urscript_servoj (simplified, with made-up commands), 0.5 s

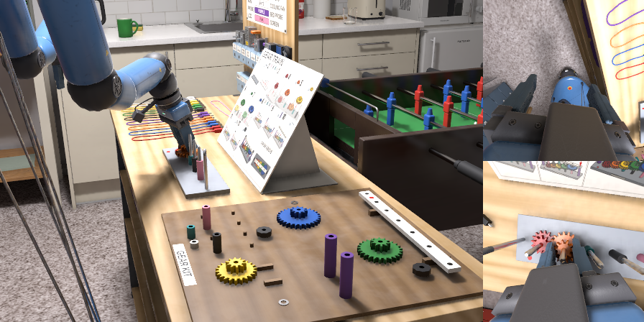R joints -43 14 78 -14 -78 44, 480 86 54, 34 0 -94, 0 -100 0, 33. L joints 50 12 101 0 -113 -13, 349 538 154, 0 0 -100, 60 -80 0, 94. Torso joints 768. Base. Camera -214 -1207 524, 52 78 -34, 83 -56 -3
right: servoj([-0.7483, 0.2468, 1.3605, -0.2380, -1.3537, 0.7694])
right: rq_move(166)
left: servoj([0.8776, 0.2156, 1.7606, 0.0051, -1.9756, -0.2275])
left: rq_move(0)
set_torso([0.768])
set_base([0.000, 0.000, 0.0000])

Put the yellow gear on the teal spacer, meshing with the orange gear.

right: servoj([-0.7491, 0.2459, 1.3584, -0.2386, -1.3512, 0.7707])
right: rq_move(125)
left: servoj([0.8781, 0.2154, 1.7617, 0.0053, -1.9763, -0.2279])
set_base([0.000, 0.000, -0.0002])
